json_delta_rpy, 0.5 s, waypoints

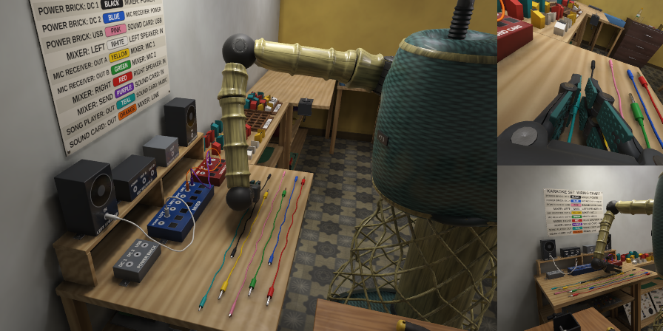R 518 -286 31, -37 -85 -36, -92 40 2, 10. Base. Camera 741 909 762, -14 -87 -46, -99 15 2

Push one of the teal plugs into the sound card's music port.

{"arm": {"position": {"x": 4.3, "y": -9.4, "z": 38.3}, "rotation": {"roll": 0.5, "pitch": -1.2, "yaw": 0.7}, "grip": 0.00}, "base": {"forward": 0.1, "left": 0.0, "turn_left": 0.0}}
